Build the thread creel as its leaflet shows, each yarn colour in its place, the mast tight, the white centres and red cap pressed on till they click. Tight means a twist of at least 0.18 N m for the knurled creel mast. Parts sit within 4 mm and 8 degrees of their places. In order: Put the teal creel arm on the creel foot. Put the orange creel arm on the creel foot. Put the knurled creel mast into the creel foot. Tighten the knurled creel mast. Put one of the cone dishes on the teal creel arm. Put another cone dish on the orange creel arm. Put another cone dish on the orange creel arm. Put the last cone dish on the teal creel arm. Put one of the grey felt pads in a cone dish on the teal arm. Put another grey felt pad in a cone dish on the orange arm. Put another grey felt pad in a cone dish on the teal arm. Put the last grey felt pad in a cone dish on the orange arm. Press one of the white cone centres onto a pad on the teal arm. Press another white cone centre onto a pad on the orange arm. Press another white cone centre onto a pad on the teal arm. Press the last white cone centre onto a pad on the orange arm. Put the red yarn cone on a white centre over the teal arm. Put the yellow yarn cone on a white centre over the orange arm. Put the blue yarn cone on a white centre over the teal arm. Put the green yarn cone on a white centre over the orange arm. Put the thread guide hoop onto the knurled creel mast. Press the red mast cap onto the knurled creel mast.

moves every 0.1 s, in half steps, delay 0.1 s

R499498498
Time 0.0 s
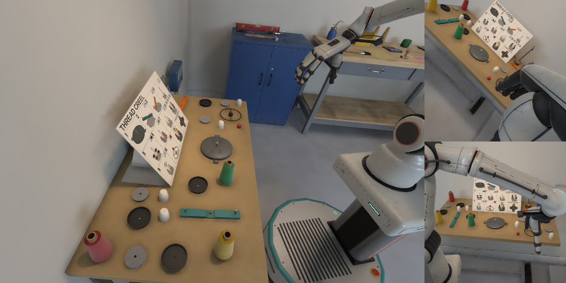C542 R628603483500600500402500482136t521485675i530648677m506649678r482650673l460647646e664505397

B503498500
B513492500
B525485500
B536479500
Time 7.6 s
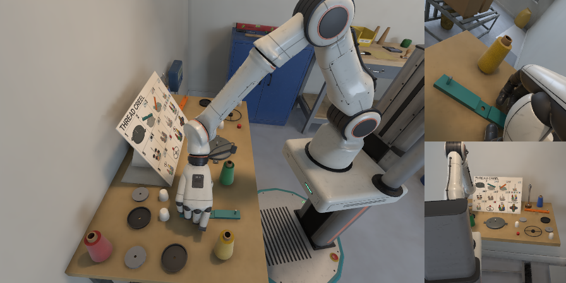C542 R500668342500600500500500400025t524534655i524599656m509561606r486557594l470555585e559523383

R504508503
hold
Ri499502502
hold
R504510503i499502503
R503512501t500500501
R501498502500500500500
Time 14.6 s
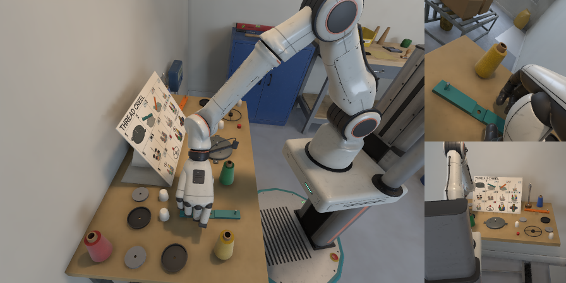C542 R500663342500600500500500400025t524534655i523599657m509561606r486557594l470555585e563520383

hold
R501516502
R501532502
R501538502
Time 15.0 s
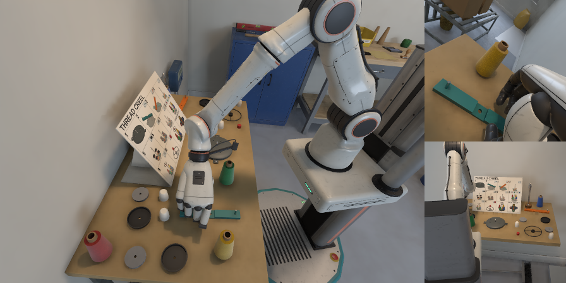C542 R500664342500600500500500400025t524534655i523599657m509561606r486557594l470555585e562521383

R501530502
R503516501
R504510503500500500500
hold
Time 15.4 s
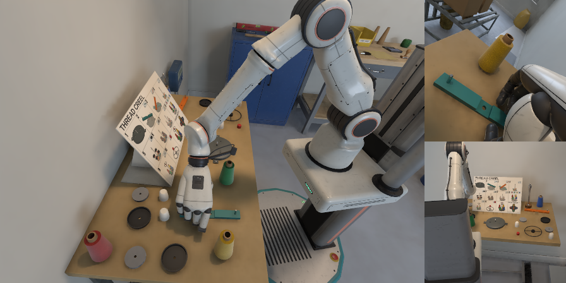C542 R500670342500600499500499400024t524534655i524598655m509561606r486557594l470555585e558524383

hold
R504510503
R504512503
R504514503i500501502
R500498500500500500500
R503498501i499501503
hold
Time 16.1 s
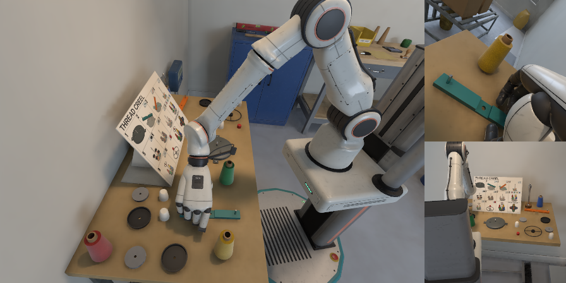C542 R500669341500600499499499400024t523534655i524599657m509561606r486557594l470555585e558524383

R504502503
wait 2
R504482505503498501500
R504460505i500501501
R503452501i500500499
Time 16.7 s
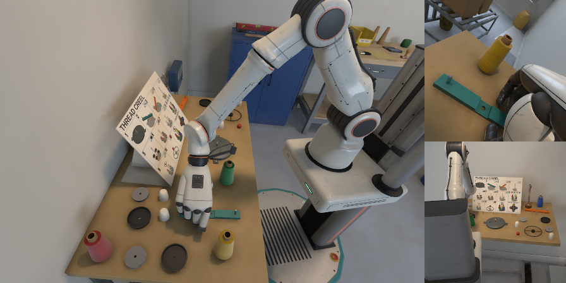C542 R500668342500600499500499400025t523534655i523599658m509561606r486557594l470555585e559523383

R502456499
R502474499i500499499
hold
R501500502
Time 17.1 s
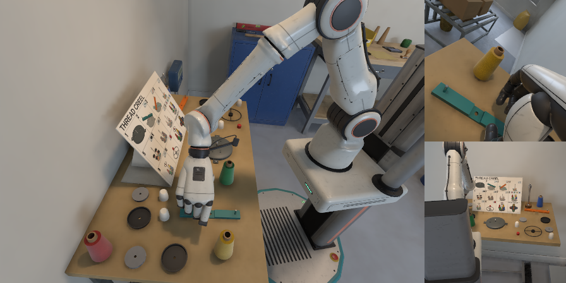C542 R500660342499600500500500400025t524534655i523599657m509561606r486557594l470555585e564519383

hold
hold
hold
R500500500
R500510500
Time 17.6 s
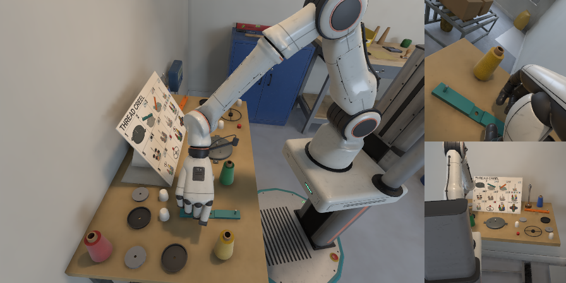C542 R500660342500600500500500400024t524534655i523599657m509561606r486557594l470555585e564519383

R503518501
R504514503
hold
hold
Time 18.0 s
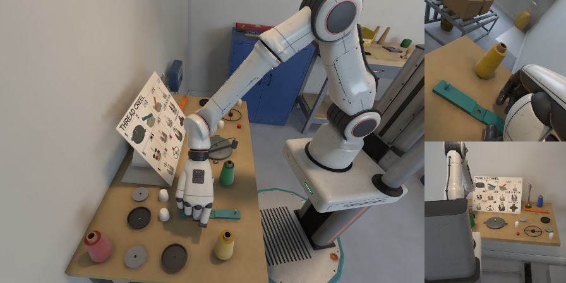C542 R500663342500600500500500400024t524534655i523599657m509561606r486557594l470555585e562520383

hold
R502516499500502500500
R503534501
R503538501
R503530501
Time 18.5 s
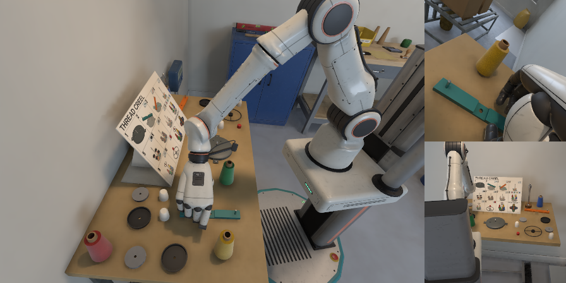C542 R500667342500600500499500400024t524534655i523599657m509561606r486557594l470555585e560522383

R503516501
R504510503i500501501
hold
hold
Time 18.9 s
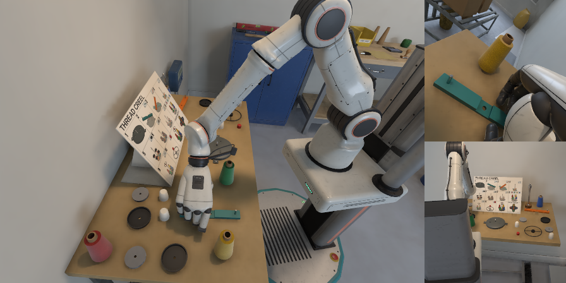C542 R500670342500600499499499400024t524535654i524598655m509561606r486557594l470555585e558524383

R504510503
R504512503i500501502
R504514503i499501503
R501498502500500500500
R503498501i499502503
R503502501
hold
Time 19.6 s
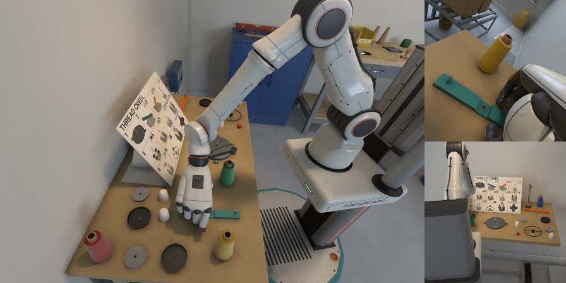C542 R500669342500600499499499400024t524534655i524598657m509561606r486557594l470555585e558524383

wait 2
R505490502
R505476502
R503464501i500500499
R501462502i500499499
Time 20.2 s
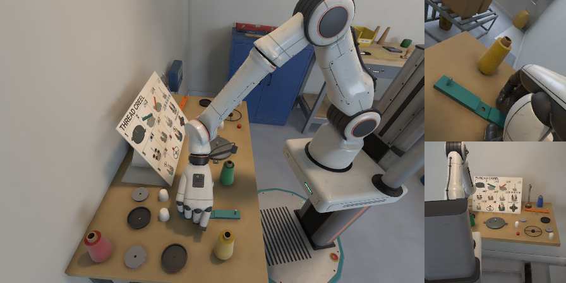C542 R500667342500600499499499400025t524534655i523600658m509561606r486557594l470555585e560522383

R501468502i500499499
R501474502
hold
R503494501
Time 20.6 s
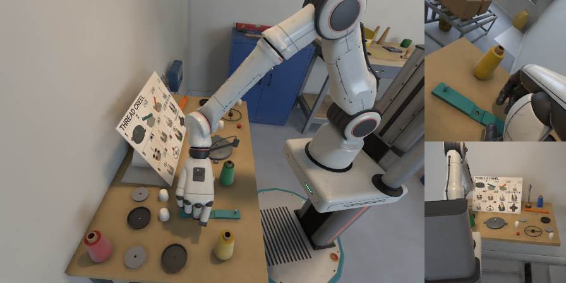C542 R500660342500600499499499400025t524534655i523599657m509561606r486557594l470555585e564519383

hold
hold
R500500500
R500502500
R500510500
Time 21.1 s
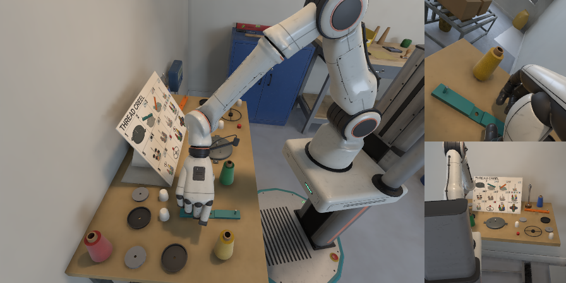C542 R500660342500600499499499400025t524534655i523599657m509561606r486557594l470555585e564519383

R503518501
R504514503
hold
hold
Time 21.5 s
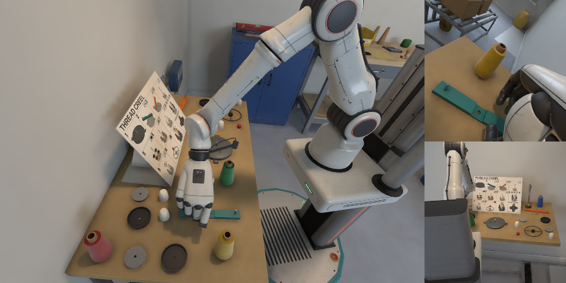C542 R500663342500600499499499400025t524534655i523599657m509561606r486557594l470555585e562520383

hold
R500516500
R500534500502498499500
R501538502
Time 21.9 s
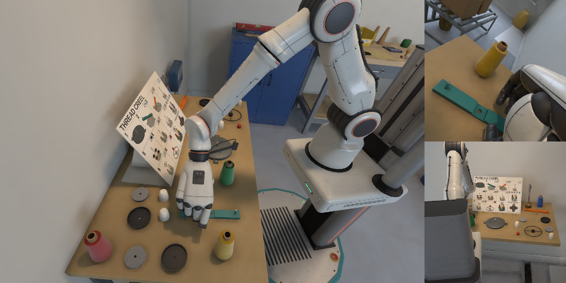C542 R500665342500600500499500400025t524534655i523599657m509561606r486557594l470555585e562521383

R501530502
R503516501499500503500
hold
hold
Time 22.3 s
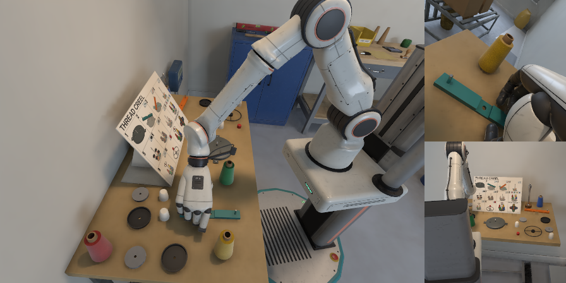C542 R500670342500600500500500400024t524534655i524598655m509561606r486557594l470555585e558524383

R504510503
hold
R501498502500500500500i500501502
hold
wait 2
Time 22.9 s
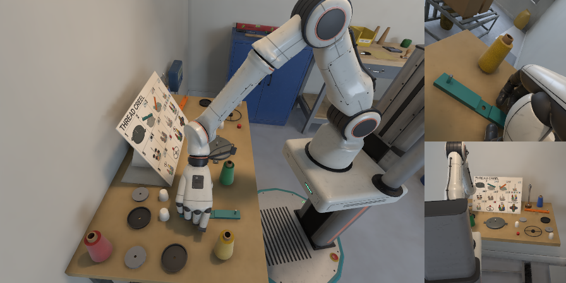C542 R500669342500600499500499400024t524534655i524599656m509561606r486557594l470555585e558524383

hold
Ri499501502
hold
R504492503
R504480503i499502501
R503468501i500501499
R503460501i500499499
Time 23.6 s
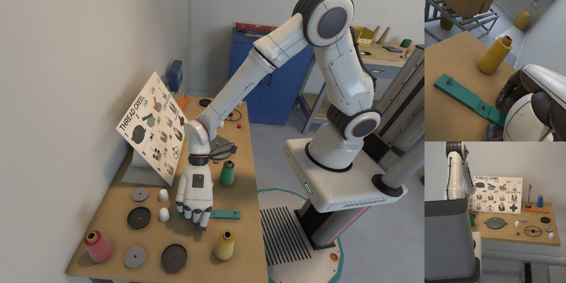C542 R500668342500600499500499400025t523534655i523599658m509561606r486557594l470555585e559523383

R503464501502500499500i500499499
R501472502
R500484500
hold
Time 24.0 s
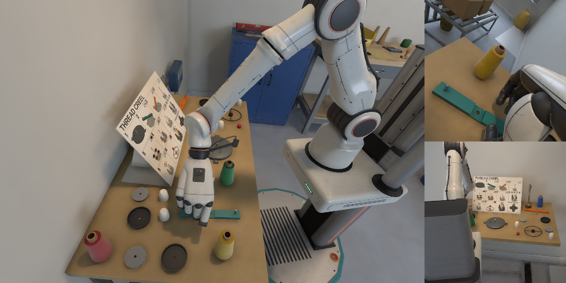C542 R500660342500600500500500400025t524534655i523599657m509561606r486557594l470555585e564519383

hold
R503498501
R503500501
R501508502
R501518502
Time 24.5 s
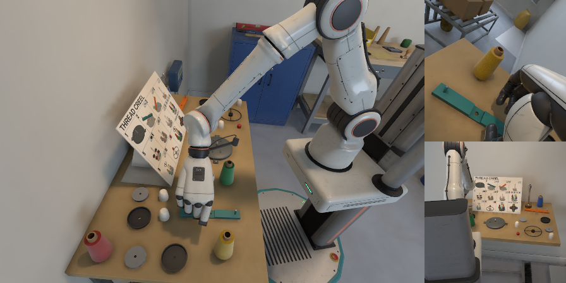C542 R500660342500600500500500400025t524534655i523599657m509561606r486557594l470555585e564519383

R501514502
R503504501
hold
hold
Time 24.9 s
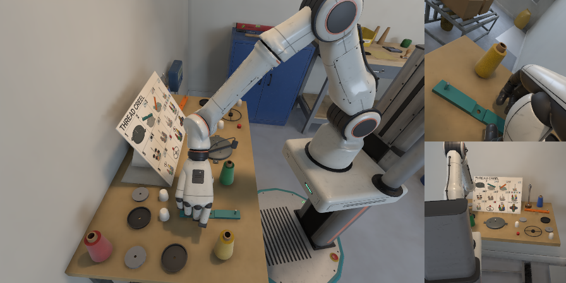C542 R500663342500600500500500400025t524534655i523599657m509561606r486557594l470555585e562520383

R503518501
R501534502498500501500
R501538502
R501530502
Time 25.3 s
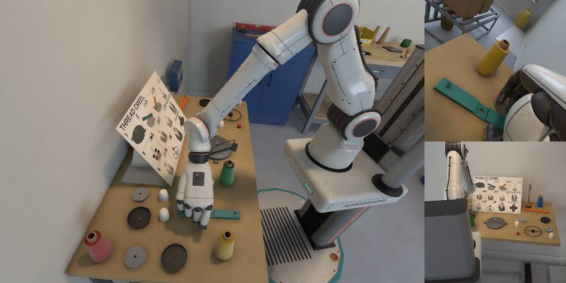C542 R500666342500600500500500400025t524534655i523599657m509561606r486557594l470555585e560522383

R503518501
hold
hold
R504510503
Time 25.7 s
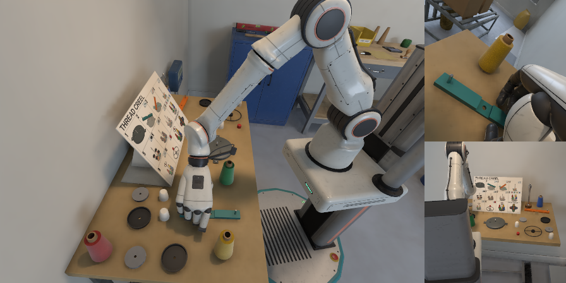C542 R500670342500600499500499400024t524534654i524598655m509561606r486557594l470555585e558524383

R504512503
R504514503i500501502
R501498502500500500500
R503498501
Ri499501502
hold
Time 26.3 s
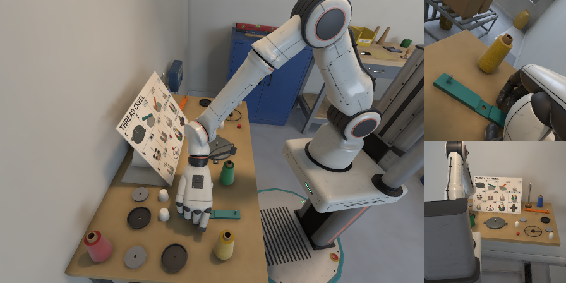C542 R500669342500600499500499400024t523534655i524598657m509561606r486557594l470555585e558524383

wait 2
R504490503503500501500
R504476503i499502501
R503464501i500501499
R503460501i500500499
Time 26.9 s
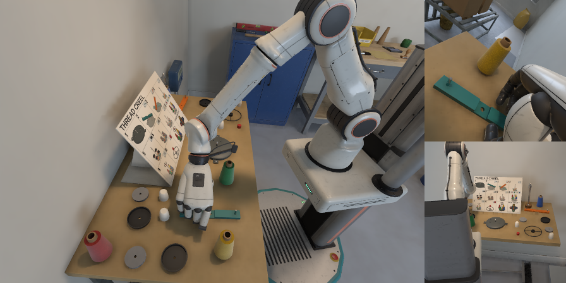C542 R500666342500600500500500400025t523534655i523600658m509561606r486557594l470555585e560522383

R501466502i500499499
R501474502
R503486501
R503494501
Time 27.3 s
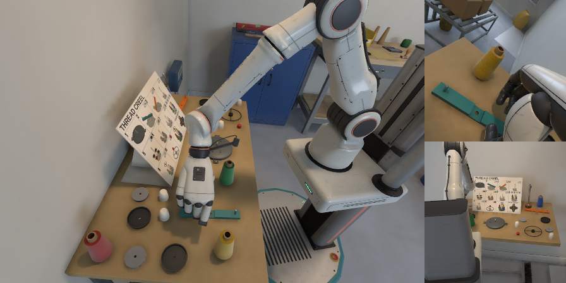C542 R500660342499600500500500400025t524534655i523599657m509561606r486557594l470555585e564519383

hold
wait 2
R501502502
R501510502
R500518500
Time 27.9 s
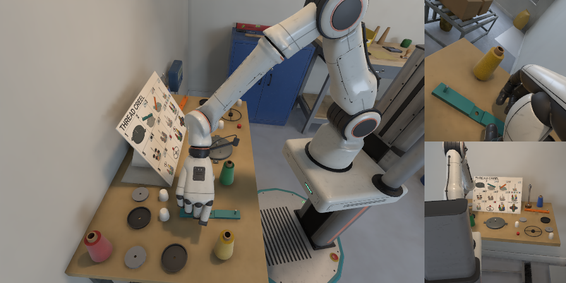C542 R500660342500600500500500400025t524534655i523599657m509561606r486557594l470555585e564519383

R500514500
hold
R503498501
hold
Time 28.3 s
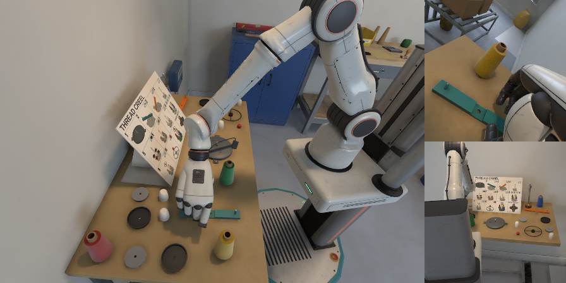C542 R500663342500600500500500400025t524534655i523599657m509561606r486557594l470555585e563520383

R503500501
R503516501
R503532501
R501538502
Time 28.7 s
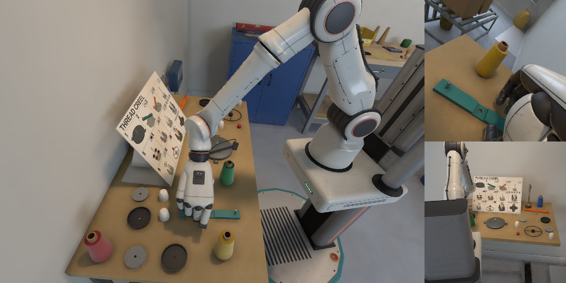C542 R500664342500600500500500400025t524534655i523599657m509561606r486557594l470555585e562521383

R501532502
R501516502
R504510503
hold
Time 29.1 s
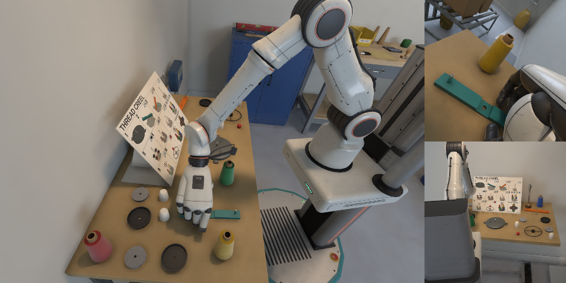C542 R500670342500600499500499400024t524534654i524599655m509561606r486557594l470555585e558524383

hold
Ri500501502
R504512503
R504514503
R501498502500500500500i499501503
hold
R503502501
hold
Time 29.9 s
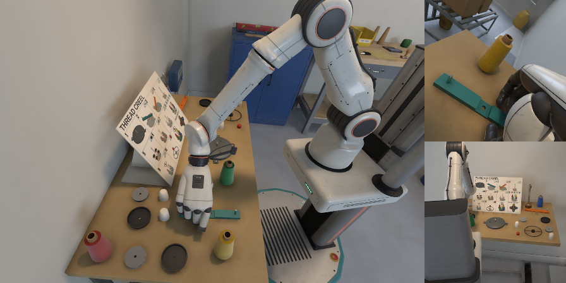C542 R500669342500600499499499400024t524534655i523598657m509561606r486557594l470555585e558524383

hold
hold
R504490503
R504476503i500502501
R504464503502500499500i500501499
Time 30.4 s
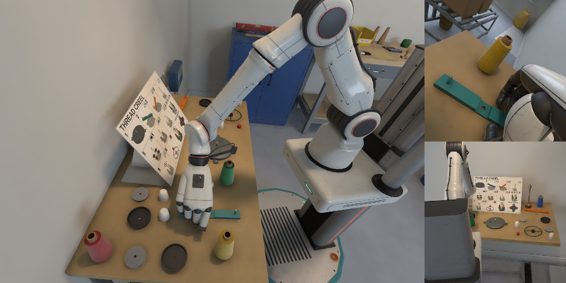C542 R500668342500600499499499400025t524534655i523599658m509561606r486557594l470555585e559523383

R503460501i500500499
R502466499i500499499
R501474502
R501486502
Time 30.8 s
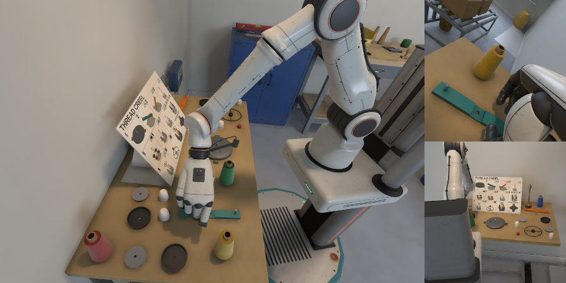C542 R500661342500600500499500400025t524534655i523599657m509561606r486557594l470555585e564519383

hold
hold
R503520501
R501540502
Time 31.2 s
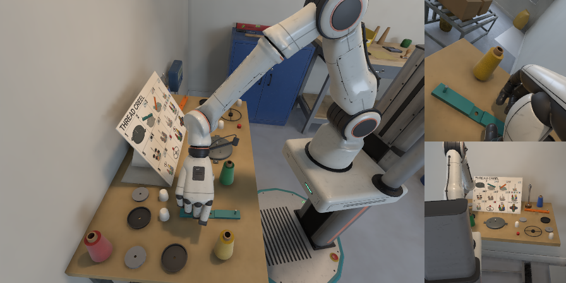C542 R500660342500600500499500400025t524534655i523599657m509561606r486557594l470555585e564519383

R501546502
R501536502
R503520501
R501504502499500503500
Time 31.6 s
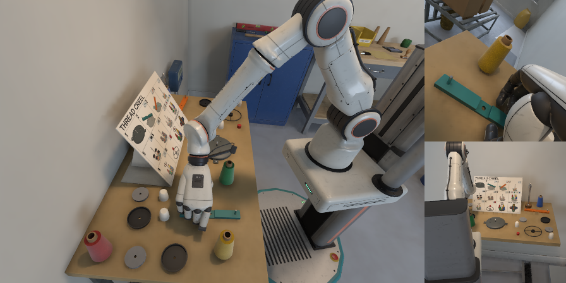C542 R500669342501600500500500400025t524534655i523599657m509561606r486557594l470555585e559523383

hold
R503500501
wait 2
R503502501
R503504501
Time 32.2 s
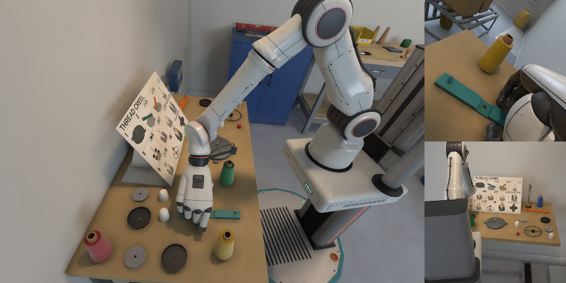C542 R500669342500600499500499400024t524534655i524599656m509561606r486557594l470555585e559524383

R503498501
hold
hold
hold
